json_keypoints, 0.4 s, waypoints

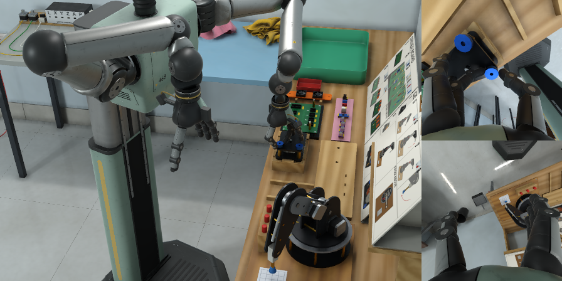R 399 -295 456, 1 -1 -100, 0 100 -1, 126, tips 0 -75 145, 23 74 147, 0 74 147, -23 74 147. L 349 290 95, 1 1 -100, -40 -92 -2, 24, tips 0 22 145, 23 -78 145, 0 -20 146, -23 -78 145. Camera 1134 -1301 1353, -46 68 -57, 84 54 -4
{"right": {"points": [398.7, -294.7, 576.4, 399.5, -368.4, 456.7, 399.4, -222.3, 456.0], "thumb": [0.0, -75.3, 145.1], "index": [23.0, 73.7, 146.7], "middle": [0.0, 73.7, 146.7], "ring": [-23.0, 73.7, 146.7]}, "left": {"points": [347.1, 288.9, 215.2, 339.9, 270.3, 94.8, 357.3, 310.5, 95.6], "thumb": [0.0, 21.7, 144.5], "index": [23.0, -78.2, 145.1], "middle": [0.0, -19.8, 146.5], "ring": [-23.0, -77.9, 144.8]}}

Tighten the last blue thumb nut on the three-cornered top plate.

{"right": {"points": [399.2, -295.7, 576.2, 399.1, -368.9, 456.3, 399.1, -222.8, 456.1], "index": [23.0, 73.6, 146.8], "middle": [0.0, 73.6, 146.8]}, "left": {"points": [348.2, 290.2, 215.4, 360.0, 269.5, 95.1, 334.6, 312.9, 95.7], "thumb": [0.0, 24.4, 144.6], "index": [23.0, -80.2, 144.1], "middle": [0.0, -22.8, 146.4], "ring": [-23.0, -79.9, 143.8]}}
